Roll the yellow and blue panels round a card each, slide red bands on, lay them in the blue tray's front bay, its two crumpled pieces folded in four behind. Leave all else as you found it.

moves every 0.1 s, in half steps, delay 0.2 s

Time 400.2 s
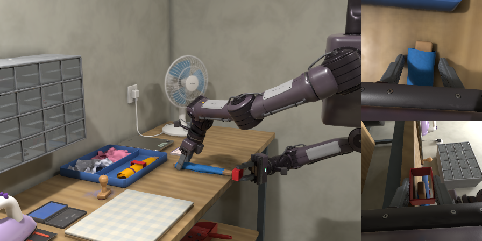C514 R554646615414500449500400500038e671613616 L503648642464591517544500590060e553573558

L502498496500500500497
L502498498
L502498498500500500497
hold
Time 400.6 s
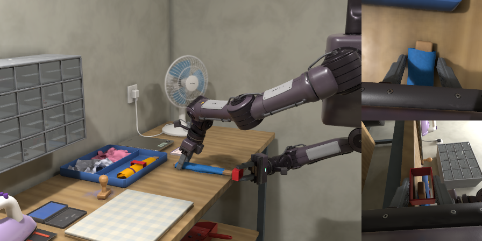C514 R554646615414500449500400500038e671613616 L503648642464591518544500590054e553573557

L502498498500500500497
hold
L502498498500500502497
hold
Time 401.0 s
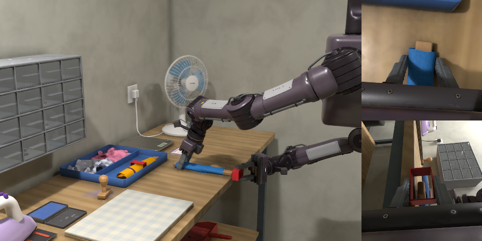C514 R554646615414500449500400500038e671613616 L503648642464591518544500590048e553573557

L502498498500500500497
hold
L502498498500500500497
hold
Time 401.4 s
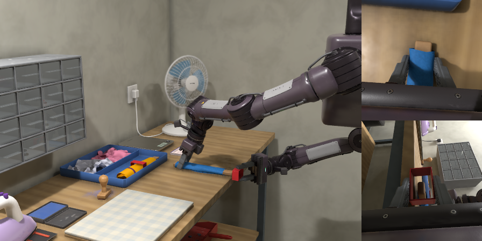C514 R554646615414500449500400500038e671613616 L503648642463591518544500590042e553573557

L502498498500500500497
hold
L502498498500500500497
hold
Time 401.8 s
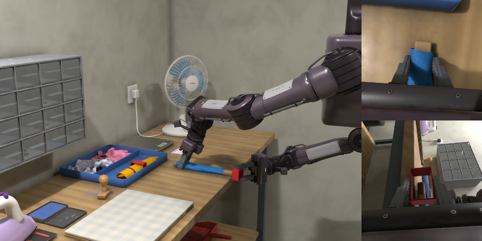C514 R554646615414500449500400500038e671613616 L503648642463591518544500590036e553573558

L502498498500500500497
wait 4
R502500500
R502500502
L504500496
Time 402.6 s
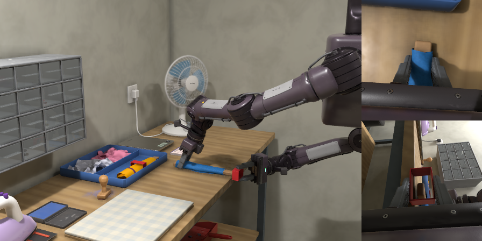C514 R554646615414500449500400500038e671613616 L503648642463591518544500590033e553573558

R502498500 L507500493
L511500493
L511498493
L511498493
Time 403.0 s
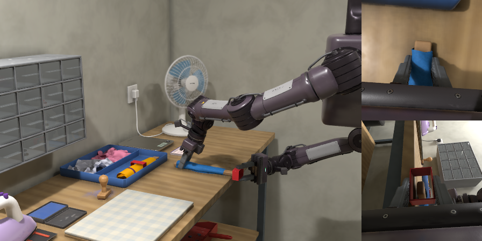C514 R555646616414500449500400500038e671613616 L504648642463591518544500590033e553573556

L513500493
R502500500 L513500493
L511500493
L511500493
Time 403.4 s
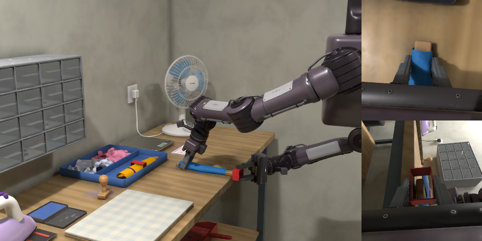C514 R555646616414500449500400500038e671613617 L506648640463591518544500590033e553575554

L511498493
L511498493
L511500493
L511500493
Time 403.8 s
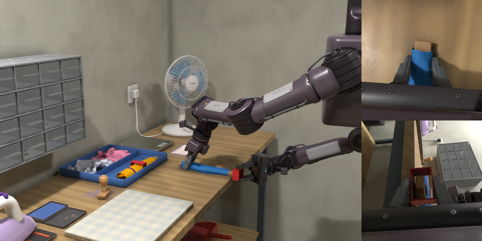C514 R555646616414500449500400500038e671613617 L509647639463591518544500590033e552576552

L513500493
L513500493
L511498493
L511498493
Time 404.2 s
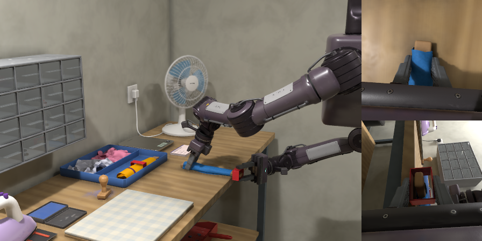C514 R555646616414500449500400500038e671613617 L511648638463591518544500590033e552577551

L511500493
L511500493
L511500493
L513500493
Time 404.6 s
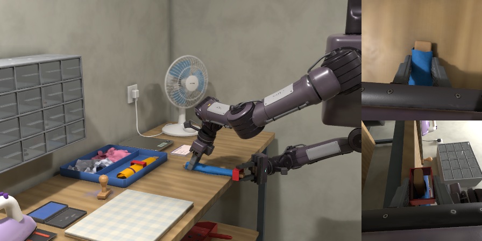C514 R555646616414500449500400500038e671613617 L513648637463591518544500590033e552578549

L511500493
L511498493
L509498493
hold
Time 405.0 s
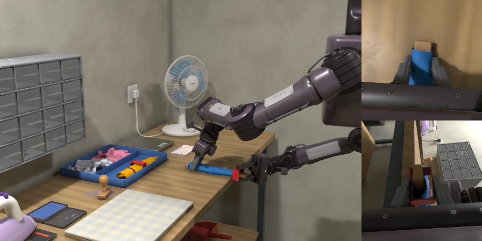C514 R555646616414500449500400500038e671613617 L516648636463591518544500590033e552579547

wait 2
R502498498 L504500498
R502496498 L508500495
R500496496 L511500493
L511500493
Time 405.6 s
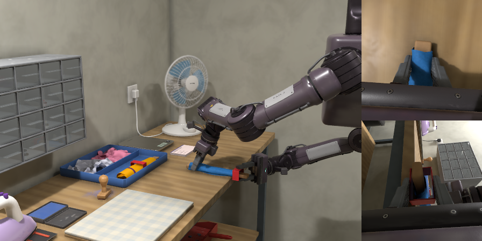C514 R555646616414500449500400500038e671613616 L516648635463591518544500590033e552579547

L512500495
R502498500 L512500495
L511500493
L511498493
